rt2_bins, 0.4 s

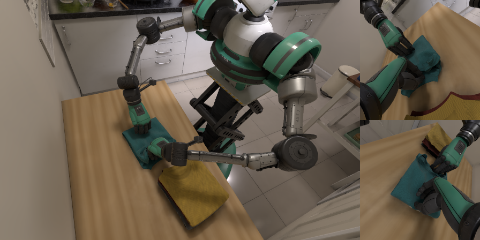R 476 -55 806, -1 -16 -99, -2 99 -16, 15, tips 15 32 124, 22 62 125, 4 63 126, -12 63 122, -28 64 109. L 475 110 795, 1 -4 -100, -4 100 -4, 0, tips 14 -49 122, 21 -52 126, 4 -50 124, -13 -47 122, -28 -48 109. Base. Camera 687 429 1485, -43 -49 -76, -83 55 11

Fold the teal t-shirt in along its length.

0 128 124 128 128 128 128 215 128 128 128 127 128 128 128 127 128 128 128 127 128 128 128 128 128 128 128 128 128 255 128 128 128 128 128 128 128 128 128 128 128 128 128 128 128 128 128 128
